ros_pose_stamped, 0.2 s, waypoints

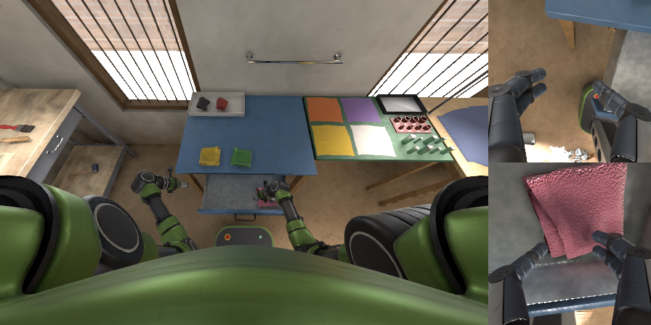R 347 -126 693, 0 -9 -100, 1 -100 9, 63, tips 0 -40 146, 12 39 147, -12 40 147. L 383 363 853, 25 10 -96, 6 -99 -9, 65, tips 0 42 145, 12 -40 146, -12 -40 146. Base. Head 0 63. Camera 95 1 1705, 45 0 -89, 0 -100 0
right_pose: {position: {x: 0.3472, y: -0.1260, z: 0.6931}, orientation: {x: 0.999, y: 0.003, z: 0.000, w: 0.043}}
right_gripper: {position: 0.0626}
right_thumb: {thumb_x: 0.0000, thumb_y: -0.0400, thumb_z: 0.1457}
right_index: {index_x: 0.0115, index_y: 0.0392, index_z: 0.1468}
right_middle: {middle_x: -0.0115, middle_y: 0.0401, middle_z: 0.1468}
left_pose: {position: {x: 0.3833, y: 0.3634, z: 0.8525}, orientation: {x: -0.990, y: -0.023, z: -0.129, w: 0.047}}
left_gripper: {position: 0.0647}
left_thumb: {thumb_x: 0.0000, thumb_y: 0.0416, thumb_z: 0.1452}
left_index: {index_x: 0.0115, index_y: -0.0403, index_z: 0.1463}
left_middle: {middle_x: -0.0115, middle_y: -0.0402, middle_z: 0.1461}
base: {forward: 0.0000, left: 0.0000, turn_left: 0.000}
head: {pan: 0.001, tilt: 1.101}

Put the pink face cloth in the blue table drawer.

right_pose: {position: {x: 0.3440, y: -0.1229, z: 0.6927}, orientation: {x: 0.999, y: 0.001, z: 0.000, w: 0.040}}
right_gripper: {position: 0.0499}
right_thumb: {thumb_x: 0.0000, thumb_y: -0.0320, thumb_z: 0.1457}
right_index: {index_x: 0.0115, index_y: 0.0312, index_z: 0.1468}
right_middle: {middle_x: -0.0115, middle_y: 0.0321, middle_z: 0.1468}
left_pose: {position: {x: 0.3830, y: 0.3639, z: 0.8524}, orientation: {x: -0.991, y: -0.020, z: -0.126, w: 0.042}}
left_gripper: {position: 0.0650}
left_thumb: {thumb_x: 0.0000, thumb_y: 0.0413, thumb_z: 0.1452}
left_index: {index_x: 0.0115, index_y: -0.0405, index_z: 0.1464}
left_middle: {middle_x: -0.0115, middle_y: -0.0400, middle_z: 0.1462}
base: {forward: -0.0006, left: 0.0007, turn_left: 0.000}
head: {pan: 0.003, tilt: 1.100}
